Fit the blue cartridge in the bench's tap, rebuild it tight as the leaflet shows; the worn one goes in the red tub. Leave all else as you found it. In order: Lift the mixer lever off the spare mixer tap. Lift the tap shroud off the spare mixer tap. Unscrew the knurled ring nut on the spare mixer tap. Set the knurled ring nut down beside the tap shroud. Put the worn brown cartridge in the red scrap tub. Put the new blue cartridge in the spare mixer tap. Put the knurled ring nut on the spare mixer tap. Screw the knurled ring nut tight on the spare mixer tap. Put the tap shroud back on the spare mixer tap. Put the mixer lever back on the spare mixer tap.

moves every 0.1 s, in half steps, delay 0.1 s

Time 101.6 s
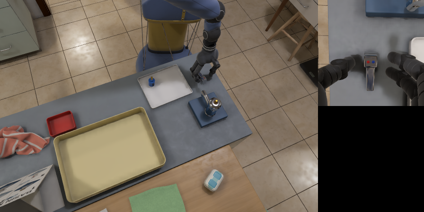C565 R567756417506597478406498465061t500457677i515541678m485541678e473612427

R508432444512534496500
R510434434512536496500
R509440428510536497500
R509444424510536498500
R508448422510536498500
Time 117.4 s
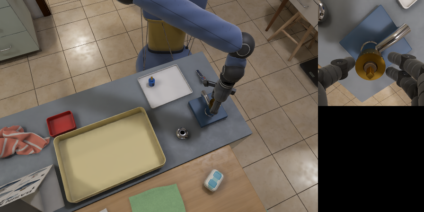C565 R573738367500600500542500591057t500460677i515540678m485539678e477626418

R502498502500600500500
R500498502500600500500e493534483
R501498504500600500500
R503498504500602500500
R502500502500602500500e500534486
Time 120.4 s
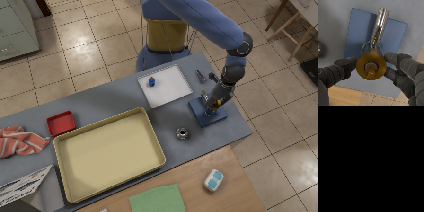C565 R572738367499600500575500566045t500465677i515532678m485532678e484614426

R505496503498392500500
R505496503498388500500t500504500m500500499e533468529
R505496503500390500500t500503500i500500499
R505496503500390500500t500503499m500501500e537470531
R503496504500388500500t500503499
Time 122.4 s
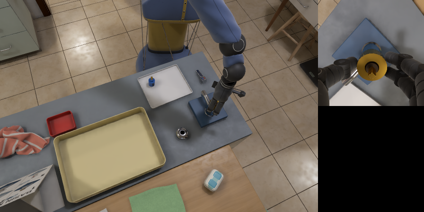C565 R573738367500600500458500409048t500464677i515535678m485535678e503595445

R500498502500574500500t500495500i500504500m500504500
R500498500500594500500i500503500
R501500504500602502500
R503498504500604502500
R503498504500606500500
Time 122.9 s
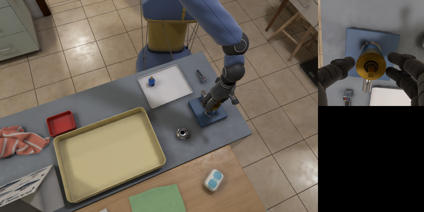C565 R572738367500600500408500462058t500459677i515539678m485539678e493602436

R500498502500608500500
R500498502502606500500
R502500502500608500500
R502500502500606500500
R502498502500606502500e486540474
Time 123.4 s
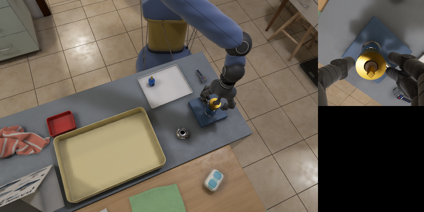C565 R573738367500600499418501557058t500459677i515539678m485539678e484612427

R500498502502606502500
R503498504502600500500
R500498502500594500500e493528483
R500500502500588502500
R503498504500592502500e500526486
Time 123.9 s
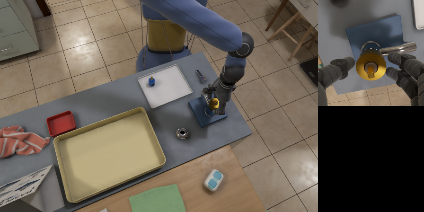C565 R572738367500600500496500600058t500459677i515539678m485539678e479621421

R503500504500598500500
R502498502500600500500
R502498502500600500500e495538481
R502498502500602500500
R500498502500602500500
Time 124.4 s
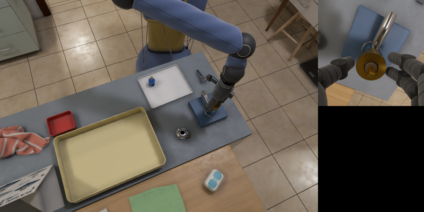C565 R573738367500600500577500564058t500459677i515539678m485539678e476629417

R500500502502600500500e498534484
R500500502500602500500
R503498504500602502500
R501498504500600502500
R502498502500598500500e501520492
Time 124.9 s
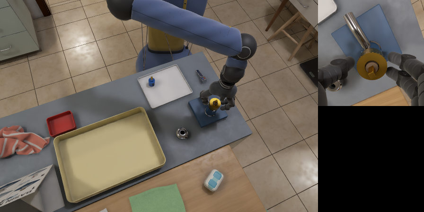C565 R573737367500600500597500476058t500459677i515539678m485539678e474637413

R502498502500594500500e504496501
R503498504500588500500t500502500i500499500m500499500e505494503
R503498504500574500500t500505499i500497499m500496499e507488505
R502496502500556500500t500505500i500496500m500495500e508476511
R502496502500536500500t500505500i500495500m500495500e508474511
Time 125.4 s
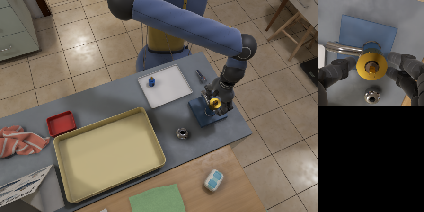C565 R573738367500600500551500414054t500462677i515538678m485537678e474637413

R502498502500518500500i500496500m500496500
Rt500505499m500497500e503494504
Rt500513497i500492498m500491498
hold
Rt500508498i500496499m500495499
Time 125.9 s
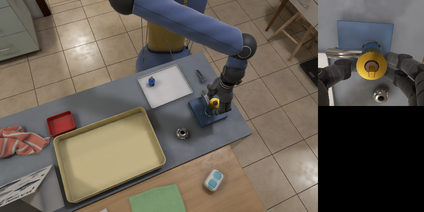C565 R573738367500600500540500409043t500467677i515533677m485532678e476633415

R502496502500494500500t500505499i500498500m500498500e505492505
R502496502498470500500t500503499i500499500m500499500e513464518
R502496502498442500500t500503499i500499500e515456522
R502496502500420500500t500503499i500500501
R502496502500406500500i500499500e515470518
R502498502500406500500
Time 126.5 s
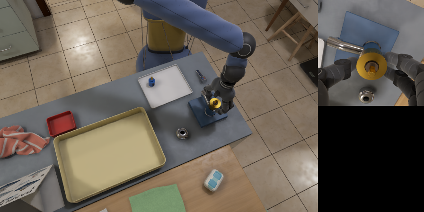C565 R573738367500600500571500430045t500466677i515533678m485532678e478625419

R502496502500410500500e512484510
R502496502500410500500t500505499i500498499m500497499
R502496502500404500500t500506499
R504496501498398500500e521468521
R504496501498396500500
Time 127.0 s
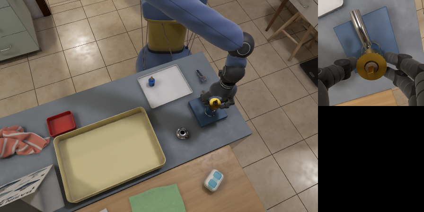C565 R572738367500600500600500510044t500465676i515532677m485532678e481618423

R505496503500392500500e526466526
R504496501500392500500
R505496503500390500500e531466530
R505496503498388500500
R505496503498388500500
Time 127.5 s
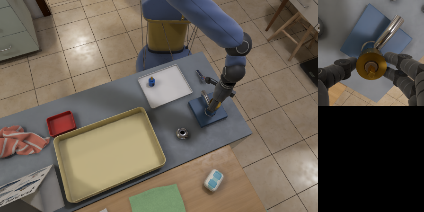C565 R572738367499600500547500588044t500465677i515532677m485532678e488608431

R505496503500390500500e535472531
R505496503500388500500
R503496506500388500500
R503496504500390500500e539476530
R503496504498390500500i500498500
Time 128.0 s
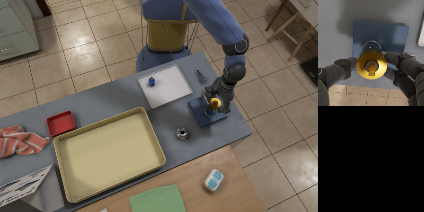C565 R573738367499600500447499585044t500466677i515533677m485532678e497599440

R503496504498390498500
R503496504500396500500e527494518
R500496502500402500500t500504499e513502504
R500498500500404500500e504504497
R500498500500404500500t500503499e499506494
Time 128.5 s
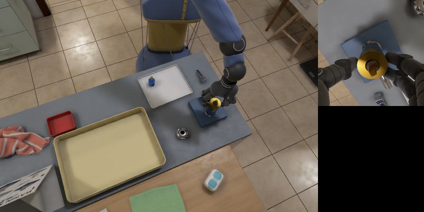C565 R573737367499600500400499503044t500467677i515534678m485533678e506594447

R502496502500404500500m500498500e499506494
R502496500498404500500e499506494
R502496500498406500500t500502500i500498500e497508490
R502498502500416500500t500501500i500499500m500499500e489512483
R502498502500436500500t500499500i500502500m500501500e483516478
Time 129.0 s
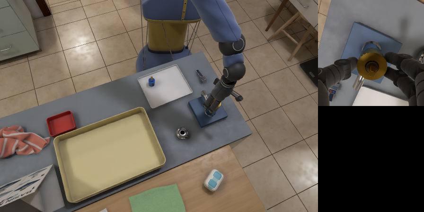C565 R572737367500600500435499424045t500466677i515534678m485533678e505594447

R502498502500474500500t500498500i500503500m500502500e480518477
R502498502500514500500t500497500i500505500m500503500e473522470
R500498502500556500500t500494500i500505500m500504500
R500498502500586500500i500503500m500504500
R500498502500600500500
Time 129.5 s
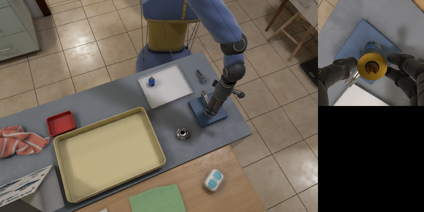C565 R573737367500600500442500419052t500462677i515538678m485536678e498598441

R500498502500606500500t500499500
R500500502502606500500
R500500502502606500500
R500500502500606502500
R503498504500606502500
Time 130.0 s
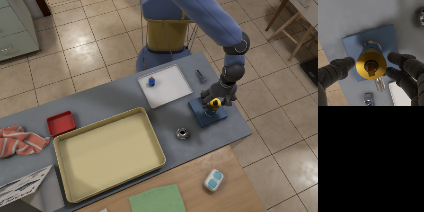C565 R572737367501600500400501501057t500459677i515539678m485539678e488606432

R503498504500606500500
R502498502500606500500
R500498502502606500500
R502500502502604502500e492540475
R500500502500596502500
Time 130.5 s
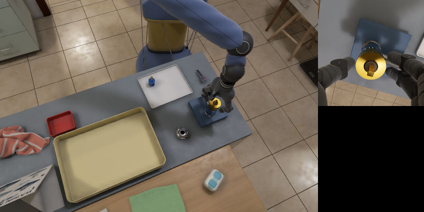C565 R573737367501600500446501584057t500459677i515539678m485539678e480617423

R502498502500590502500e500522488
R501498504500590500500
R502498502500594500500
R500498502500598500500e493538479
R502500502500600500500
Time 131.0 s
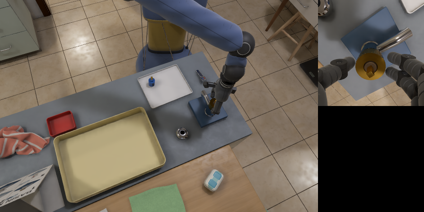C565 R573737367500600500531500595057t500459677i515539678m485539678e477624419

R503498504500602500500
R500498502502602500500e497536482
R500498502502602500500
R502498502500602500500
R503500504500600502500e502534486
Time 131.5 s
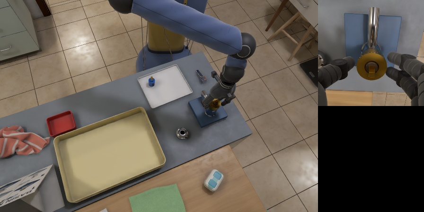C565 R573737367500600500595500531057t500459677i515539678m485539678e474633415

R500500502500602502500
R503498504500602500500
R502498502500598500500e504506497
R500498502500590500500t500501500i500499500m500499500e507488505
R503496504500580500500t500503500i500498500m500498500e507488505
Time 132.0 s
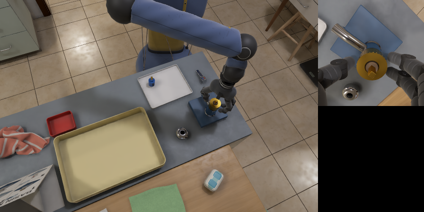C565 R573737367500600500582500442057t500459677i515539678m485539678e474639412

R503498504500566500500t500506499i500495499m500495499e507484507
R502496502500546500500t500505500i500495500m500495500e510476511
R502498502500524500500t500504500i500495500m500495500e507482509
R502496500500510500500t500507499i500496500m500495500
Rt500515496i500490498m500489498
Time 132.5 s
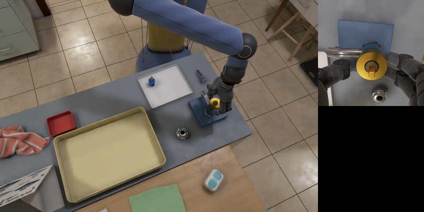C565 R573737367499600500542500409047t500464677i515534678m485534678e475633415

Rt500512497i500492498m500492498
R502498502t500512497i500492498m500492498
Rt500509498i500495499m500495499
R502498502500484500500t500518495i500488497m500489497e505482509
R502496502500458500500t500528490i500479494m500480494
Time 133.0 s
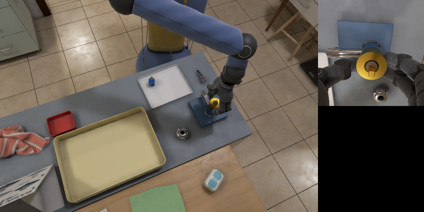C565 R573737367499600500541500409043t500466676i515532678m485531678e476633415

R502496502498430500500t500533487i500476492m500477492e510472515
R502496502500410500500t500533487i500475492m500476492
R502496502500400500500e515468518
R505494503500396500500
R505494503498394500500e519464521
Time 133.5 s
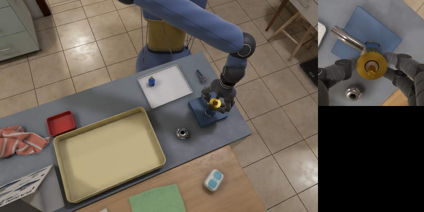C565 R572738367500600500588500452041t500467676i515531677m485531677e478624419

R505494503500394500500
R505494505500394500500e522466523
R505494505500394500500
R505494505498394500500e527462528
R503492506498392500500
